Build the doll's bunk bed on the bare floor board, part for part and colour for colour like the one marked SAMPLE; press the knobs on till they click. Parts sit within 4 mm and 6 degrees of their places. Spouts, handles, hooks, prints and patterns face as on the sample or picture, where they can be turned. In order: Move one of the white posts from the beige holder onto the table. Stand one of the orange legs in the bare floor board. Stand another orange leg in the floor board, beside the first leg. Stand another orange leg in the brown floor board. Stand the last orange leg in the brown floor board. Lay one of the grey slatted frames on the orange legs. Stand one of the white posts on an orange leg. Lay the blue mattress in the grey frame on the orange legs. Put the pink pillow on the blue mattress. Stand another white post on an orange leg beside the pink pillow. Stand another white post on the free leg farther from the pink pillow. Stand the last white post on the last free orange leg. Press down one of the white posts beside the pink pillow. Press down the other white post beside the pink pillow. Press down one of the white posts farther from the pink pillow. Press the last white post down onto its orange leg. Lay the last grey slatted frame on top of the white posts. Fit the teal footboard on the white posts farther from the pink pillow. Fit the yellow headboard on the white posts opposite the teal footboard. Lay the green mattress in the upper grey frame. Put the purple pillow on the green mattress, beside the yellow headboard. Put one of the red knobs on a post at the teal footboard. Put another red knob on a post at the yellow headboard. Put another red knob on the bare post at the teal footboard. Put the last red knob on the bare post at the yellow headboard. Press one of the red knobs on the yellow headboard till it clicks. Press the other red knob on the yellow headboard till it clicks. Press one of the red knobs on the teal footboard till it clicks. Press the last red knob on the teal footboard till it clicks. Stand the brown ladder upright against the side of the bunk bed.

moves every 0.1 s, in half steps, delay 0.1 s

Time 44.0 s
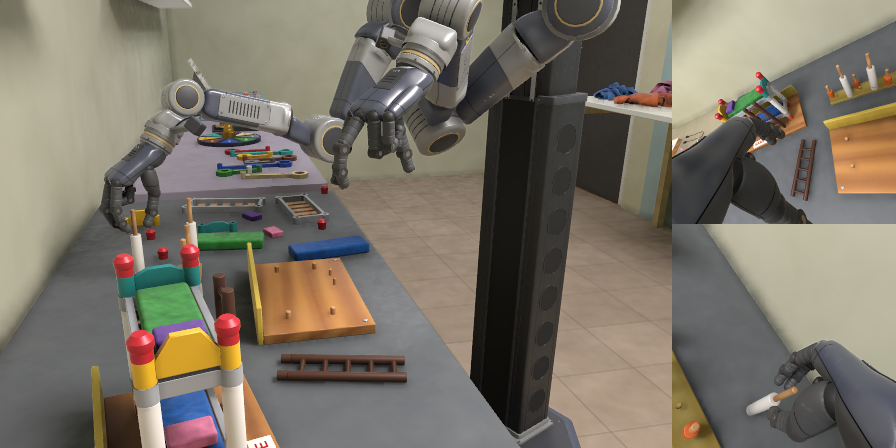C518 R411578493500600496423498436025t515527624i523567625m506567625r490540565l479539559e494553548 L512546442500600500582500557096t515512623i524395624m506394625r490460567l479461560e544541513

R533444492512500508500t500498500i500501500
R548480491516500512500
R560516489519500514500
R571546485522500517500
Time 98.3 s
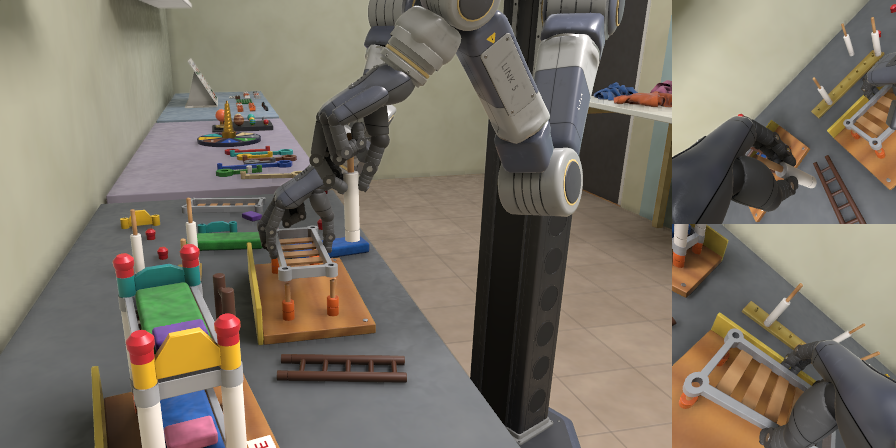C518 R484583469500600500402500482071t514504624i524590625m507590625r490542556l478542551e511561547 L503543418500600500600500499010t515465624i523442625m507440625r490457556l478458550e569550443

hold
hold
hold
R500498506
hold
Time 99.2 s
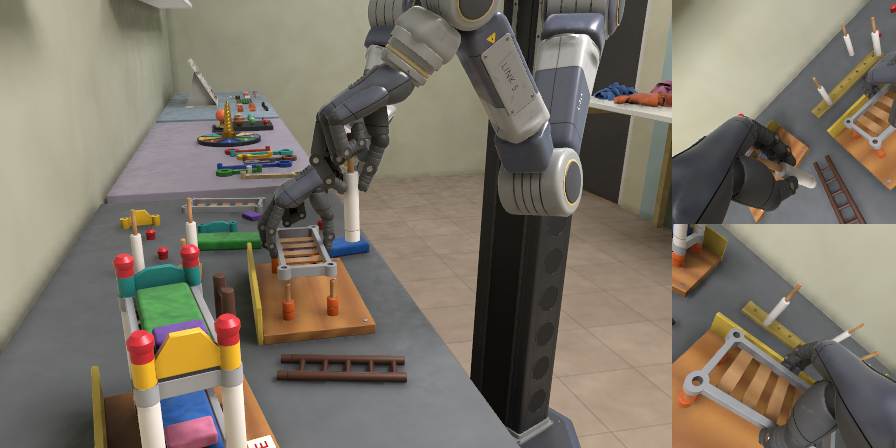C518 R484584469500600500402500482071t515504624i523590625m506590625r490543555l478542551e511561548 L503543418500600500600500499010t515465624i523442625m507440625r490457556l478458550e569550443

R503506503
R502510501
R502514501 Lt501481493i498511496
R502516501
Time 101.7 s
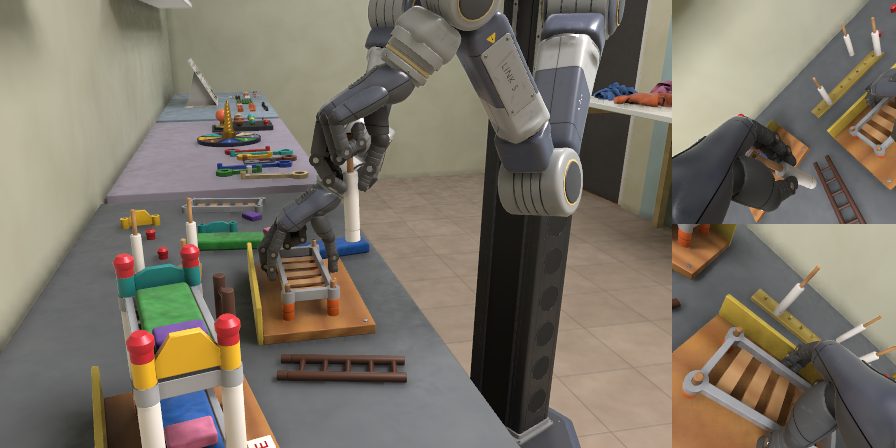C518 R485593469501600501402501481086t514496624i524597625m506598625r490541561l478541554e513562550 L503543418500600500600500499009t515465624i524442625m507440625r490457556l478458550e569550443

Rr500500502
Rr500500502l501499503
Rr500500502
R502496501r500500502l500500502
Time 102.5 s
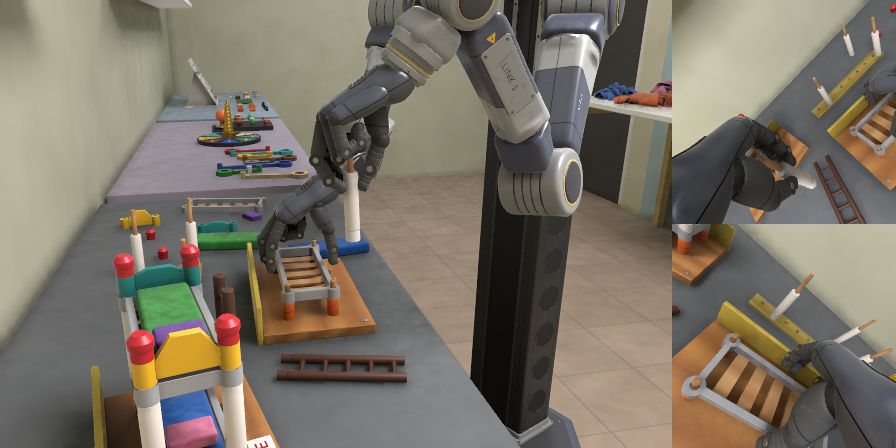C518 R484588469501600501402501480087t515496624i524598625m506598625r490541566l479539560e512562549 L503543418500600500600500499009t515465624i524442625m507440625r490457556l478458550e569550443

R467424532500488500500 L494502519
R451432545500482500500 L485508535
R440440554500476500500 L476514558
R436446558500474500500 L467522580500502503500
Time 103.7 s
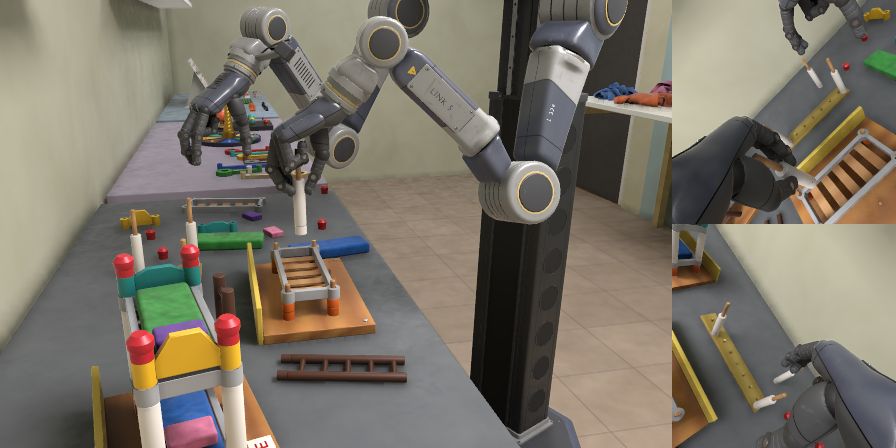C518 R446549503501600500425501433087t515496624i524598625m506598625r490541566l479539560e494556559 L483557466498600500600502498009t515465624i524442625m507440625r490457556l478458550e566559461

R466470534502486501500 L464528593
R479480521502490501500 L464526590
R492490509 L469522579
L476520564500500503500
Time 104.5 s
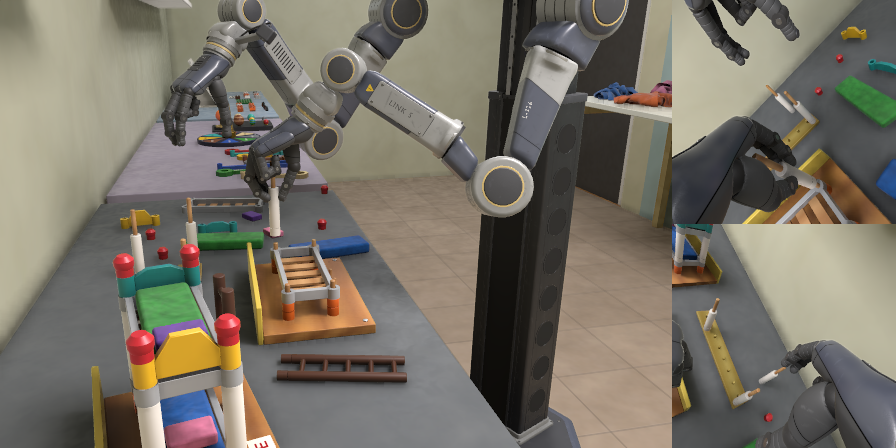C518 R440544508500600501431500428087t515496624i524598625m506598625r490541566l479539560e489553561 L472568490497600500600503497009t515465624i524442625m507440625r490457556l478458550e562559468

hold
hold
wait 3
R504498498 L504498498
hold
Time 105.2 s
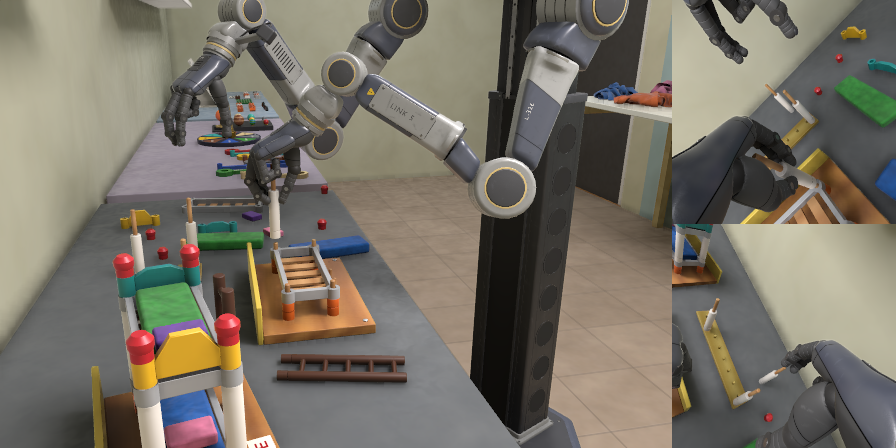C518 R440544508500600501431501428087t515496624i524598625m506598625r490541566l479539560e489553561 L472568490496600500600504498009t515465624i524442625m507440625r490457556l478458550e563559468

R504498498
hold
hold
L501502498
L501504498501500498500
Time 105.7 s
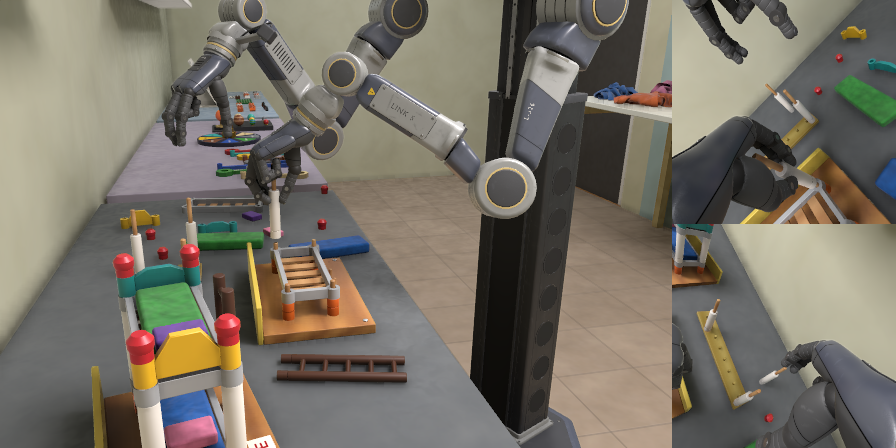C518 R440544508500600501431501428087t515496624i524598625m506598625r490541566l479539560e489553561 L472568490496600500600504498009t515465624i524442625m507440625r490457556l478458550e563559468

L501508498
L501508498
L503510500
L503508500
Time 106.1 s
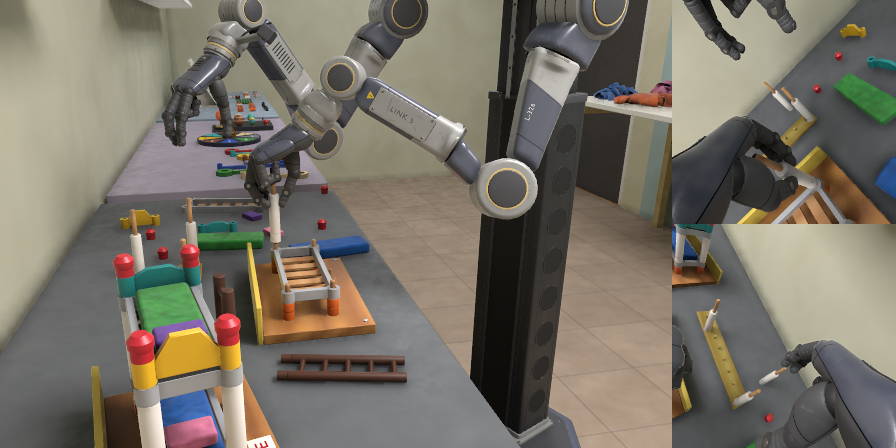C518 R440544508500600501431501428087t515496624i524598625m506598625r490541566l479539560e489553561 L472570490497600501600503498009t515465624i524442625m507440625r490457556l478458550e564560468

L503508500
L503508500
hold
hold
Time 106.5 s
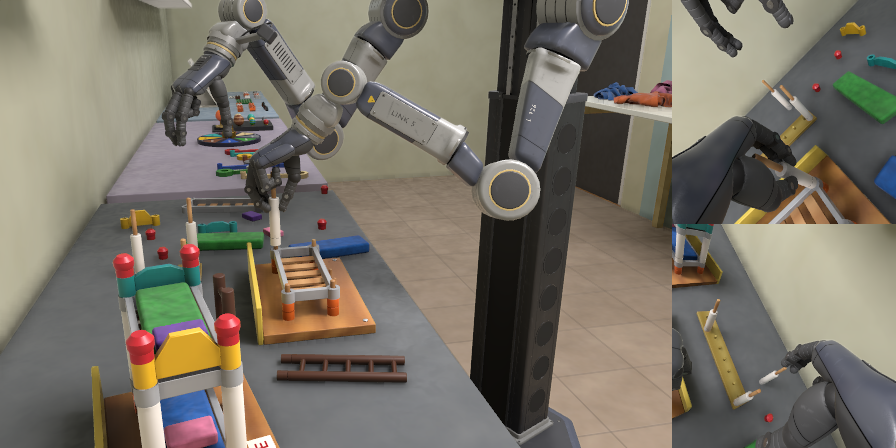C518 R440544508500600501431500428087t515496624i524598625m506598625r490541566l479539560e489553561 L472571490497600501600503498009t515465624i524442625m507440624r490457556l478458550e564560468

hold
L503512500
L503518500t502486495i498508497m499507497
L503512500500500500500t501495499i499503499m500502499
L503502500t500501500i500499500m500499500
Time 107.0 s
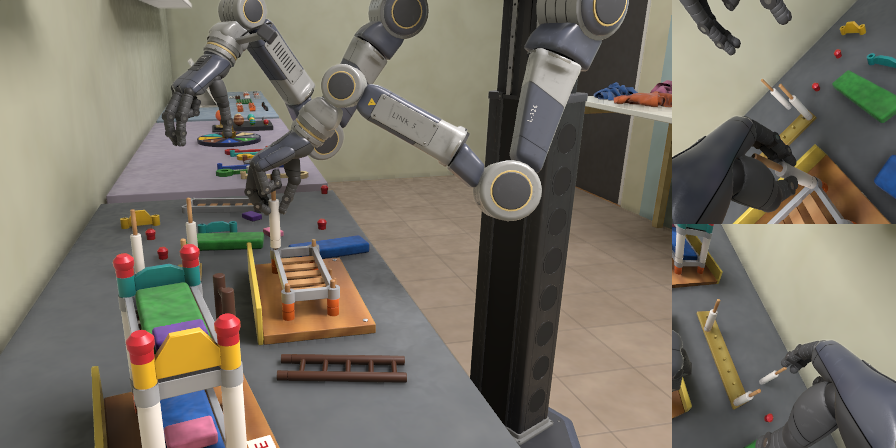C518 R440544508500600501431500428087t515496624i524598625m506598625r490541566l479539560e489553561 L472573490496600501600504498009t515465624i524442625m507440624r490457556l478458550e565561468

Lt500502500i500498500m501498500
L503498500t500503500i500497500m500496500
L503482500t500504500i500496500m500496500
L503460503t500505500i500493500m500494500r500500503l500501503
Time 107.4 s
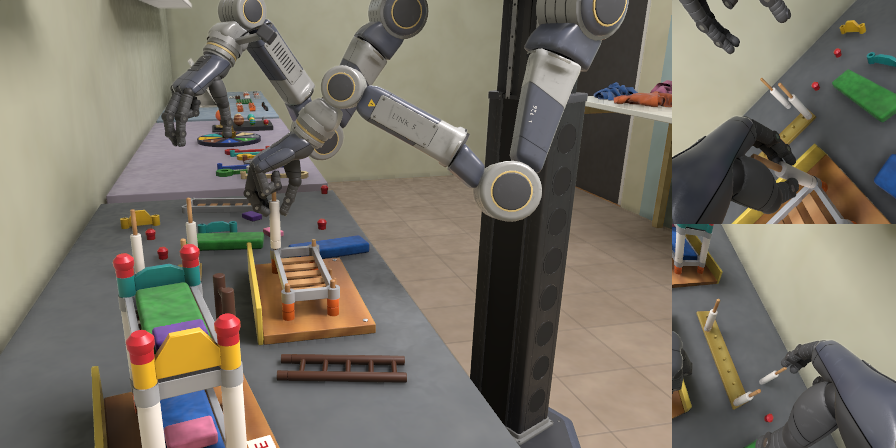C518 R440544508500600501431501428087t515496624i524598625m506598625r490541566l479539560e489553561 L472573490497600501600503498015t515468624i524439625m507438624r490457556l478458550e565561468

R503498500 L503438503i500495500m500497501r500501503
L505428504500504500500r500502507l501502506
L508440509500512500500r500501504l501501503
L514462517500520500500t500505500i500496500m500496500
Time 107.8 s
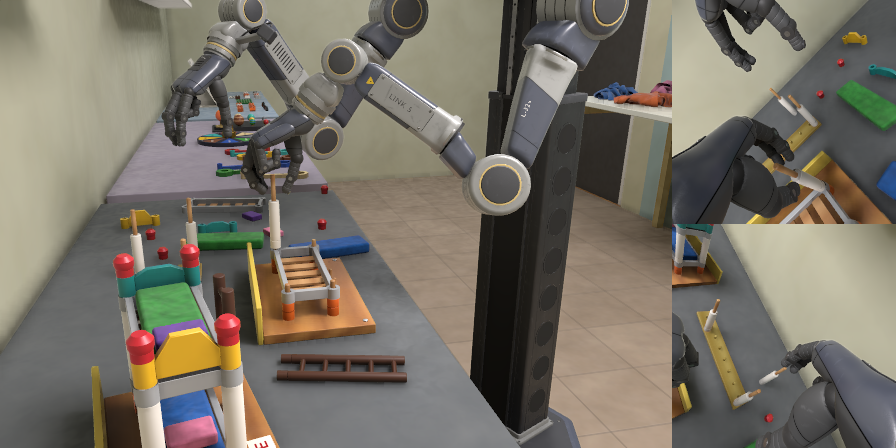C518 R440544508500600501431500428087t515496624i524598625m506598625r490541566l479539560e489553561 L473560490496600501600504495025t515472624i524433625m507433625r490459561l478460555e557556466

L522490527500528500500t500513500i500488500m500488500r500500502l501501503
L526510531500534497500t500521500i500480500m500480500
L526526534500536497500t500518500i500483500m500482500r500500502
L526536534500536500500r500500502
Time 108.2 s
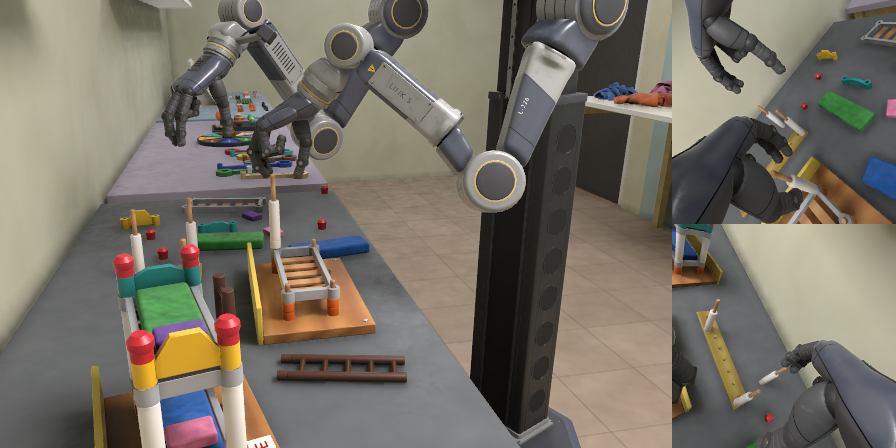C518 R440544508500600501431501428087t515496624i524598625m506598625r490541566l479539560e489553561 L477559496498600501596502474054t515487624i524418626m507419626r490459563l479461558e559557466

L526540534500536500500l500500501
L526538534498538499500r500500502
L526538534498538499500r500501501
L526538534500536500500
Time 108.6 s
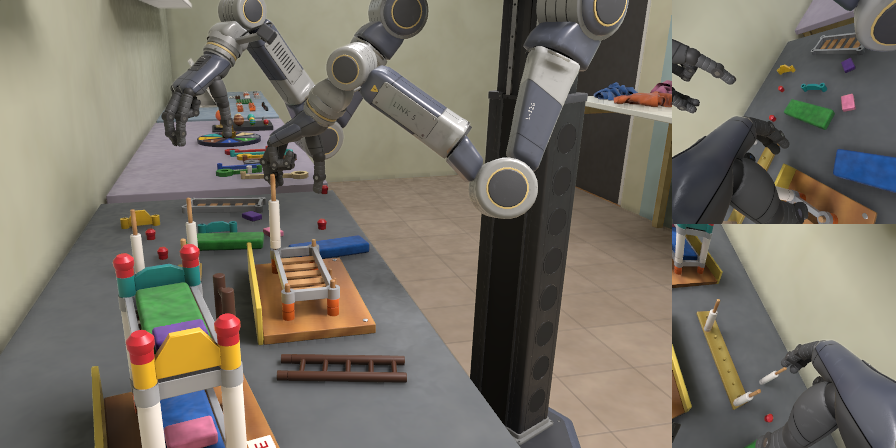C518 R440544508500600501431501428087t515496624i524598625m506598625r490541566l479539560e489553561 L482567504499600501585501448068t515495624i524412625m507411625r490459565l479461559e564560467

L528538535500536500500
L526536534500536500500
L526538534498538499500
L526538534498538499500
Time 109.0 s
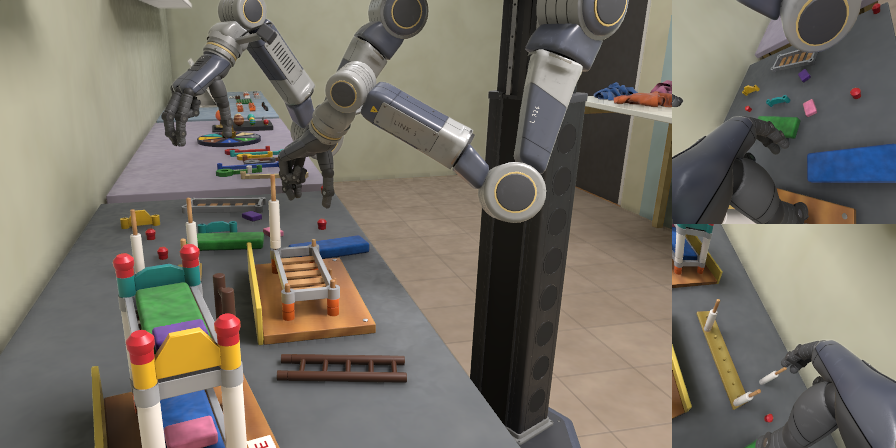C518 R440544508500600501431501428087t515496624i524598625m506598625r490541566l479539560e489553561 L487575510499600501570501429068t515495624i524412625m507411625r490460566l479461559e567561468

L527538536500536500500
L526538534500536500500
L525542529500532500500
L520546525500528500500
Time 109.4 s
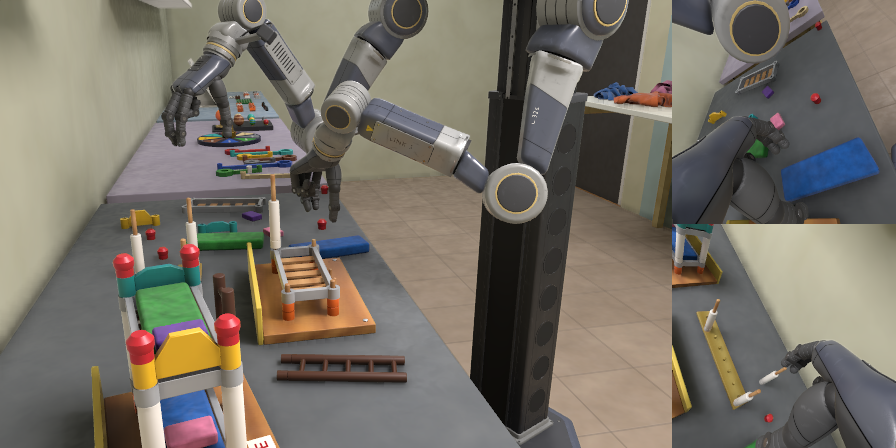C518 R440544508500600501431501428087t515496624i524598625m506598625r490541566l479539560e489553561 L493584518500600500545500411068t515495624i524412625m507411625r490460566l479461559e569562469

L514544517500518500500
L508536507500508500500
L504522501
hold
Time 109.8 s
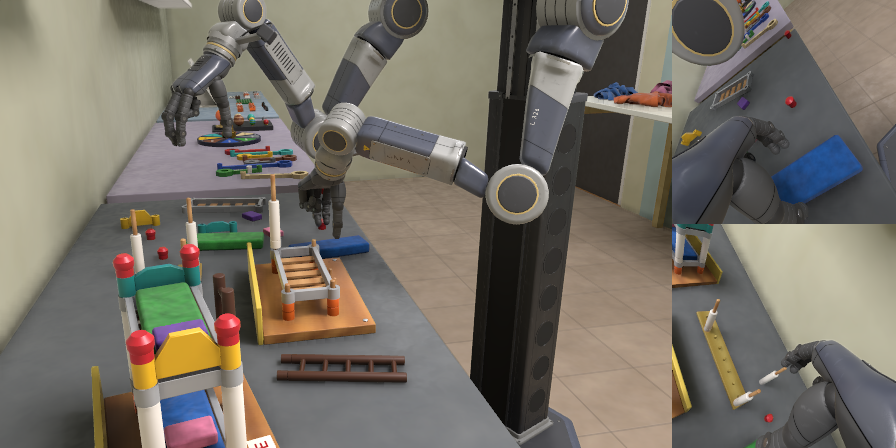C518 R440544508500600501431501428087t515496624i524598625m506598625r490541566l479539560e489553561 L495593522500600500534500406068t515495624i524412625m507411625r490460566l479461559e570563470

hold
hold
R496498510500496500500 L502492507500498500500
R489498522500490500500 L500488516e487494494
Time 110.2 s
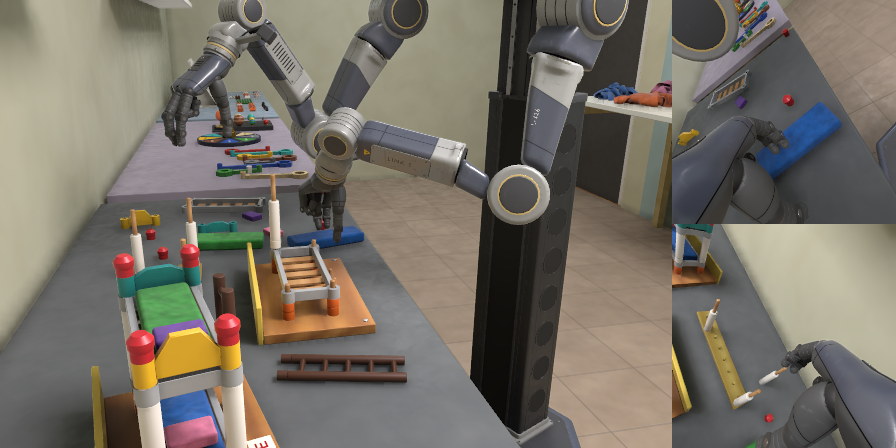C518 R440544508500600501431501427087t515496624i524598625m506598625r490541566l479539560e489553561 L495594522500600500535500406068t515495624i524412625m507411625r490460566l479461559e570563470

R479498537498480499500 L497488534500494500500
R468498549497474500500 L495492549500492500500
R464498556499472502500 L494494553500492500500
R466498555500472500500 L495496543500494500500
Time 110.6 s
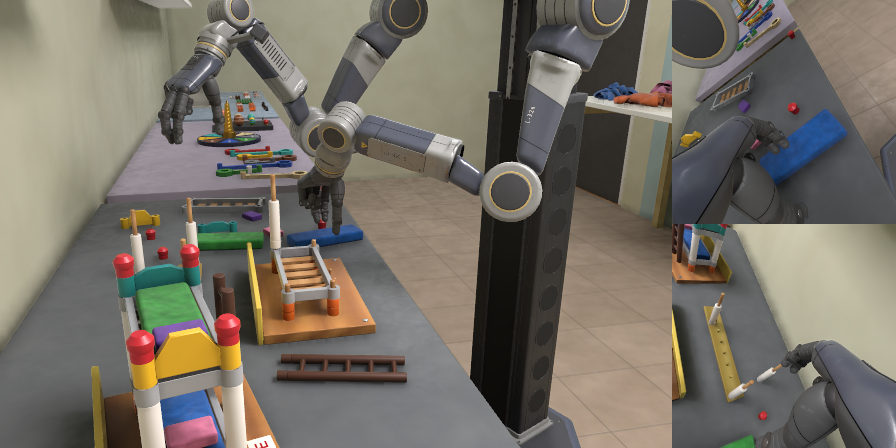C518 R435544515500600500441500419087t515496624i524598625m506598625r490541566l479539560e487552564 L494592528500600500538500407068t515495624i524412625m507411625r490460566l479461559e567562470

R475498542500478500500 L499506526502496501500
R485498527499486502500 L502514510
R495498512500492500500
L501502498
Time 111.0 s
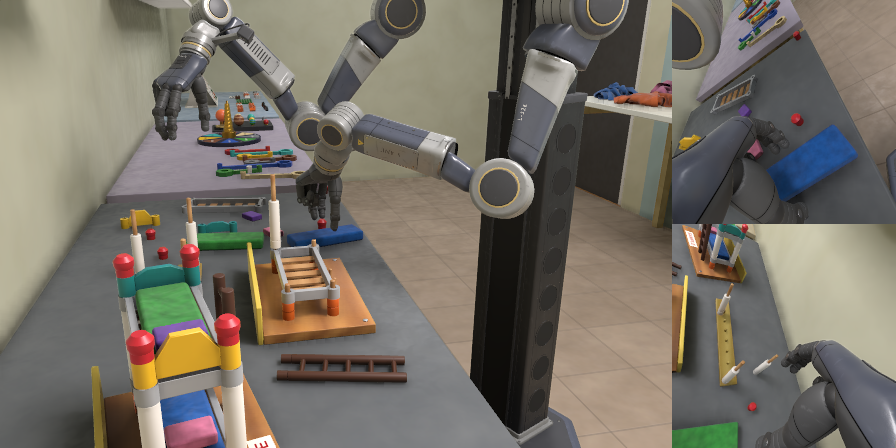C518 R429544525500600499456499410087t515496624i524598625m506598625r490541566l479539560e484550569 L493593535500600500541500409068t515495624i524412625m507411625r490460566l479461559e565561472

R503498500 L501500498
hold
L502496501
L498490509499498502500
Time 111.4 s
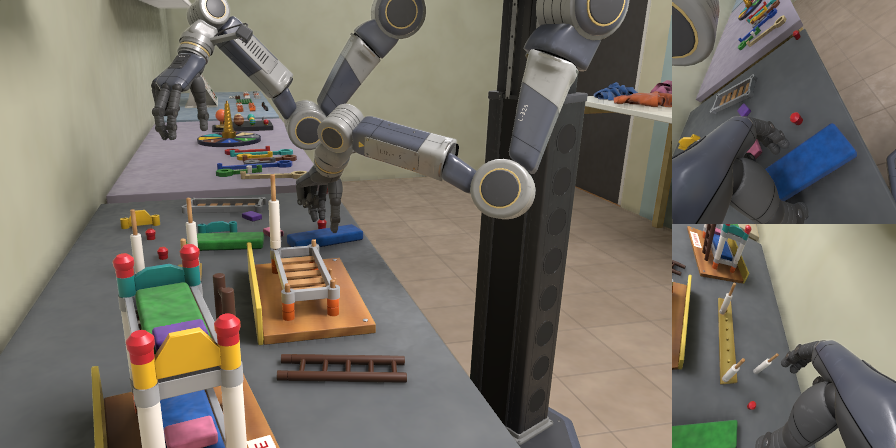C518 R429544525501600500457500410087t515496624i524598625m506598625r490541566l479539560e484549569 L493593535500600500541500409068t515495624i524412625m507411625r490460566l479461559e565561472

L494486516
L494496516
L498510511500498500500
hold
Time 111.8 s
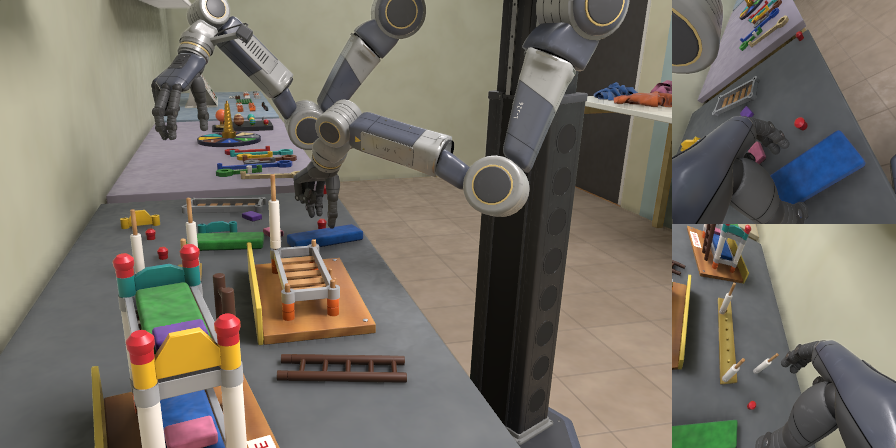C518 R428544525501600500456500410087t515496624i524598625m506598625r490541566l479539560e484549569 L492593538500600499542500409068t515495624i524412625m507411625r490460566l479461559e563560472

hold
hold
L503510500
L503522500
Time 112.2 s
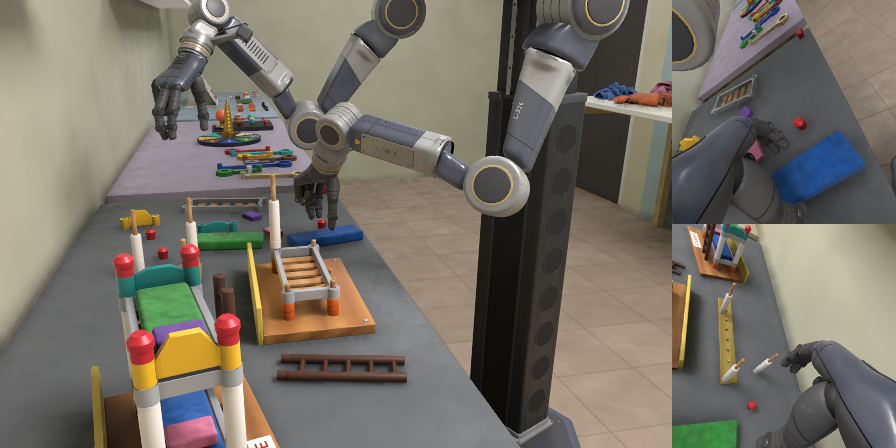C518 R429544525501600500456500410087t515496624i524598625m506598625r490541566l479539560e484549569 L492594538500600500542500409068t515495624i524412625m507411625r490460566l479461559e563560473

L503528500
L503526500502502501500
L504524501
L503520500500500500500
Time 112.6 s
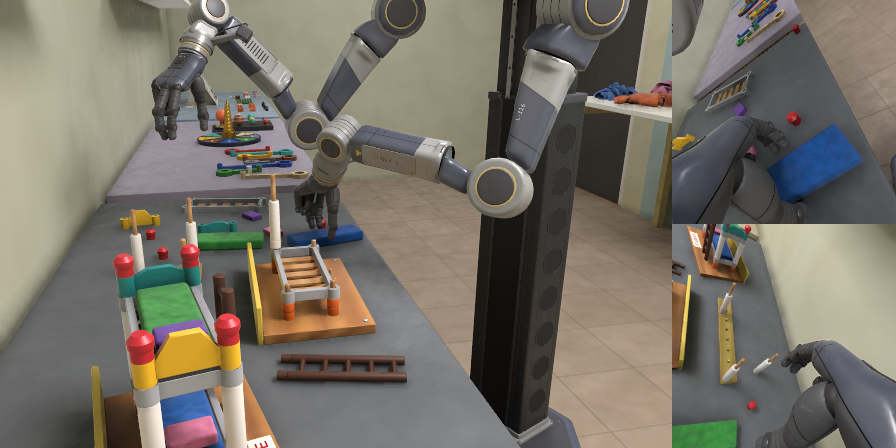C518 R429544525501600500456500410087t515496624i524598625m506598625r490541566l479539560e484549569 L492600538500600500542500409068t515495624i524412625m507411625r490460566l479461559e565561473

hold
L503502500
Lt500494500i500504500m499504500
Lt500493500i500505500m499505500
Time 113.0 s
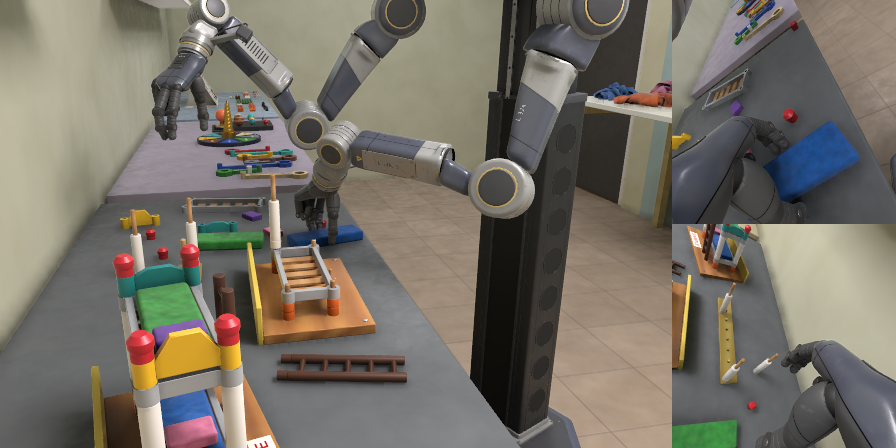C518 R429544525501600500456500410087t515496624i524598625m506598625r490541566l479539560e484549569 L492602538500600500542500409068t515495624i524412625m507411625r490460566l479461559e565561473

Lm500505500
Lt500495500i500505500m500505500
Lt500495500i500505500m500505500
Li500505500m500505500
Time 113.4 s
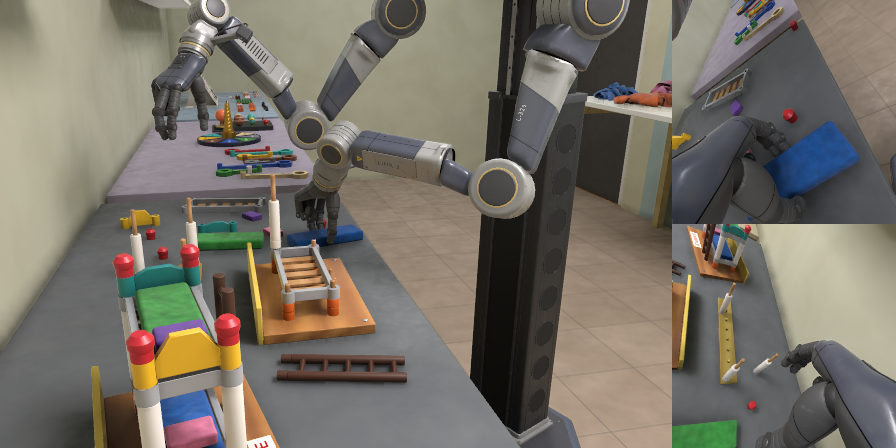C518 R429544525501600500456500410087t515496624i524598625m506598625r490541566l479539560e484549569 L492602538500600500542500409055t515487624i524418625m506418625r490460566l479461559e565561473

Lt500501500i499500500m500505500
Lt501497500i500501500m500501500
Lt501492499i500503499m500502499r500499498l500499499
Lt501486499i500506500m500503499r500500497l501500497
L501496498t500488499m500505499
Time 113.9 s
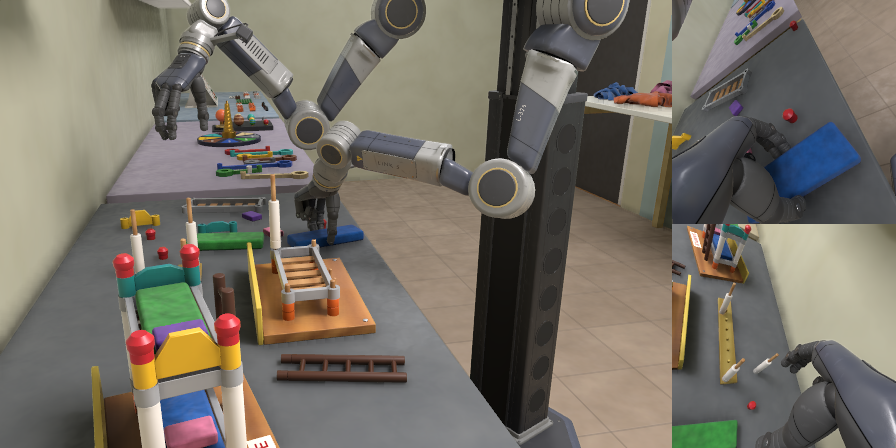C518 R429544525501600500456500410087t515496624i524598625m506598625r490541566l479539560e484549569 L492602538500600500542500409052t515487624i524420625m506420625r490460565l479461559e565561473

L501480498t500488499i499507500m500506499r500500497l501500497
L501458498m500507499r500500497l501500497
L501430493500496500500
L500408484500490500500m500506499r500500497l500500498
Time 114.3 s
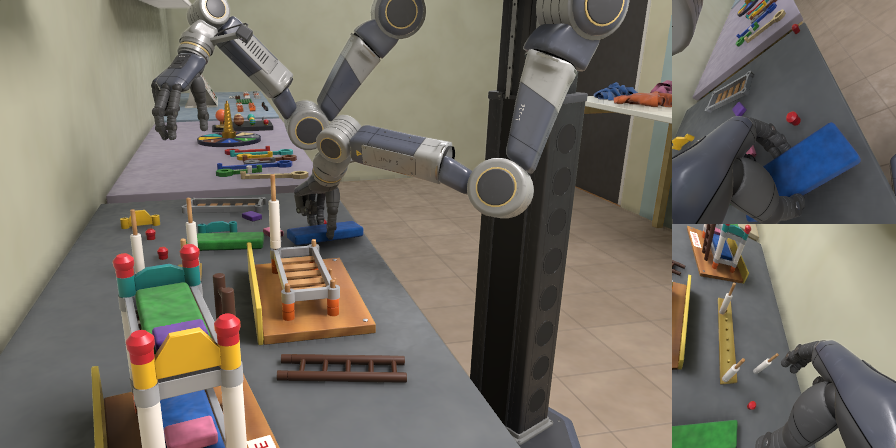C518 R429544525501600500456500410087t515496624i524598625m506598625r490541566l479539560e484549569 L492596538500600500542500409051t515486624i524420626m506420625r491460561l480461555e563561473

L499400470500482500500
L498400456500476500500
L497408442500470500500t501488499r499499498l500499498
L495418435500466500500
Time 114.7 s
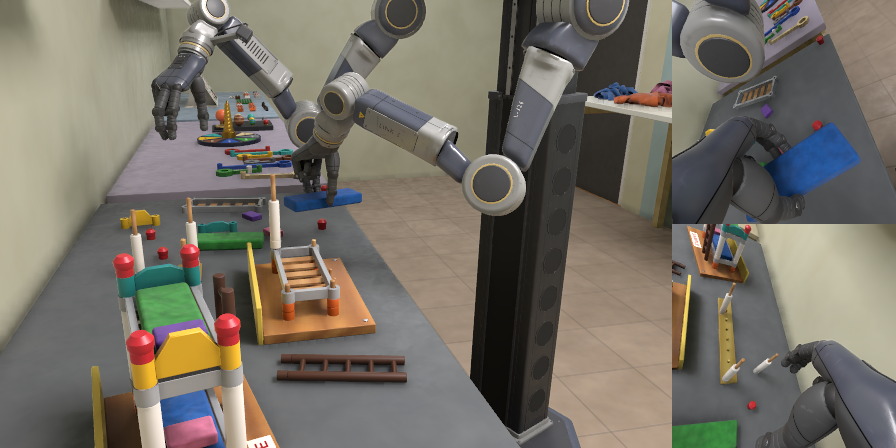C518 R429544525501600499456500410087t515496624i524598625m506598625r490541566l479539560e484549569 L491574530499600500555501417051t515486624i524420626m506420625r491460559l479461553e561559470

L494428431500462500500
L495436429500462500500r500499499l500499499
L496440431498462499500
L495440432498462499500
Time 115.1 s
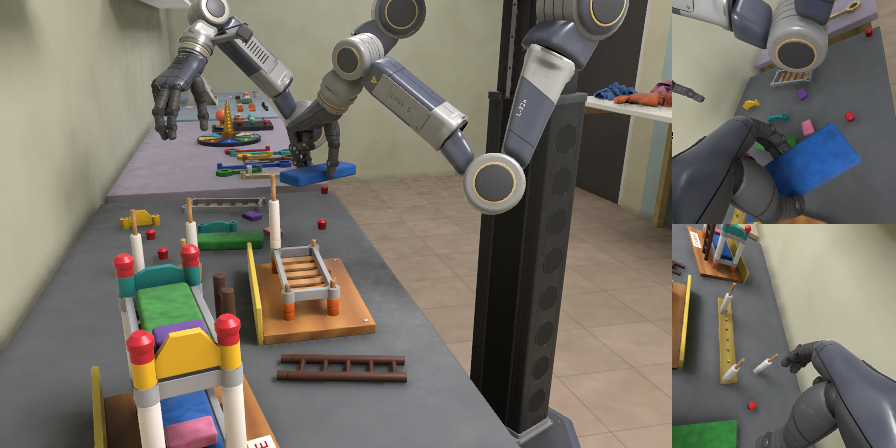C518 R429544525501600500456500410087t515496624i524598625m506598625r490541566l479539560e484549569 L490559515499600500576501436051t515486624i524420626m506420625r490459557l479460552e559557467

L495440432500462500500r500499499l500499499
L494440431500462500500
L494444431500462500500
L496452431500462500500
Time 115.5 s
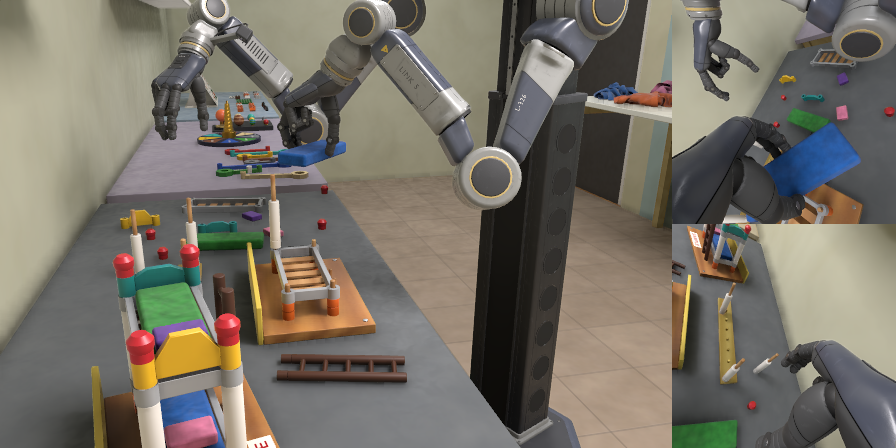C518 R429544525501600500456500410087t515496624i524598625m506598625r490541566l479539560e484549569 L488546500499600500592501460051t515486624i524420626m506420625r490458556l478459551e554553464

L496464431500462500500
L495476432498464499500
L495496432498464499500
L495516432500464500500e520508486
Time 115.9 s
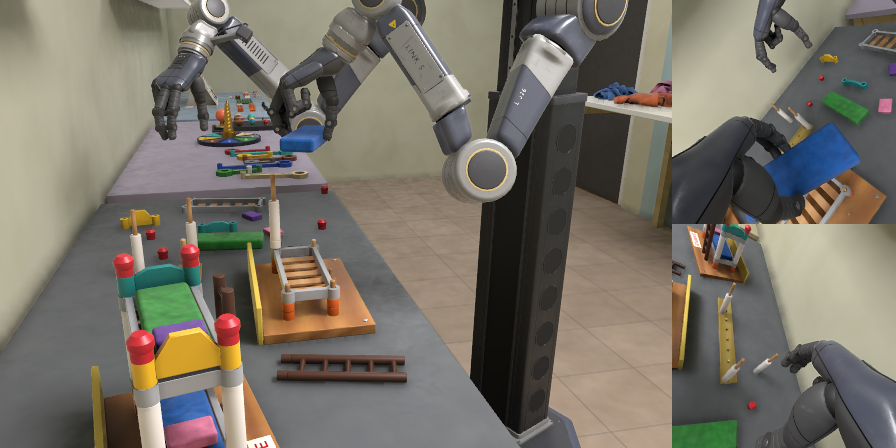C518 R429544525501600500456500410087t515496624i524598625m506598625r490541566l479539560e484549569 L486539485500600500599500488051t515486624i524420626m506420625r490458556l478458550e552551460

L496536444500468500500e535520493
L498552456500474500500e543526505
L501564469500482500500e549532514
L500568476499488502500
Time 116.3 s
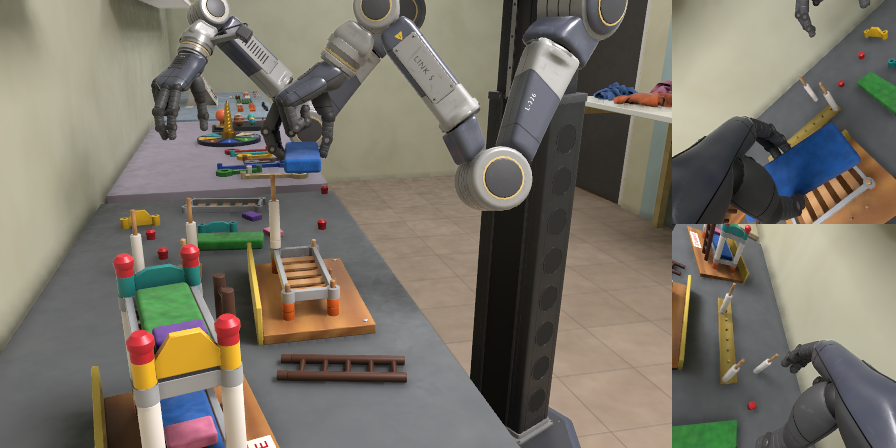C518 R429544525501600500456500410087t515496624i524598625m506598625r490541566l479539560e484550569 L485549474500600501599500510051t515486624i524420626m506420625r490458556l478458550e561556461

L499570483499490502500
L501570487500492500500
R503498500 L502572491500496500500
L502572494499496502500
